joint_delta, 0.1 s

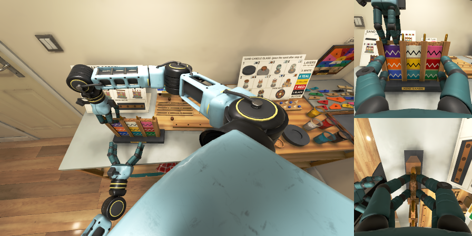R joints 75 23 -75 79 -105 96 -78, 530 -88 199, -1 1 -100, 66 -75 -1, 6, tips 18 -10 130, 19 12 131, -19 12 130, -19 -11 130. L joints 20 38 -80 106 77 32 42, 399 -53 149, 65 -75 9, -75 -66 0, 110, tips 19 63 131, 19 -63 131, -19 -63 131, -19 63 131. Torso joints 769. Base. Head -49 55. Camera 102 -53 658, 37 -43 -82, -75 -66 0

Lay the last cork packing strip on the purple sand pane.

R499496497494499499499494t500511495i500482491m500485493r500514493 L500500500500500500500499i500500500m500500499r500500500 B500500500
